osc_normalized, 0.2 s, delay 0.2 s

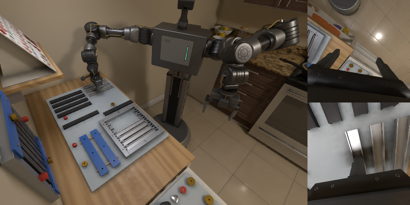R 402 -501 880, 0 0 -100, -42 -91 0, 0. L 517 345 1119, 0 0 -100, 0 100 0, 110. Base. Camera 1106 262 1621, -69 -28 -66, -41 91 4

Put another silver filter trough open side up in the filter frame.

[0.002, 0.001, 0.031, 0.000, 0.000, 0.000, 0.84, 0.000, 0.000, 0.000, 0.000, 0.000, 0.000, -1.00, 0.000, 0.000, 0.000]
